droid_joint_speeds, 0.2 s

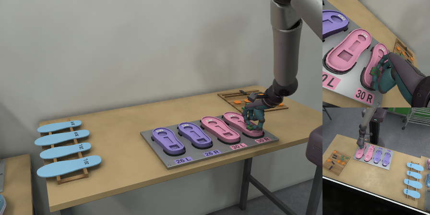R joints -36 51 -35 124 -30 -30 52, 489 35 30, 0 0 -100, 100 -1 0, 11, tips 18 28 107, 18 65 108, 6 44 64, -10 41 58, -22 41 52. Torso joints 750. Base. Camera -315 741 555, 85 -35 -40, -39 -92 -1

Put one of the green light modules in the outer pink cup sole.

[0.01, 0.04, 0.01, -0.01, 0.02, -0.02, -0.01, 1.00, 0.000, 0.000, 0.000, 0.000, 0.000, 0.000, 0.000, 0.000, 0.000, 0.000, 0.000, 0.000, 0.000, 0.000, 0.000, 0.000, 0.000, 0.000, 0.00]
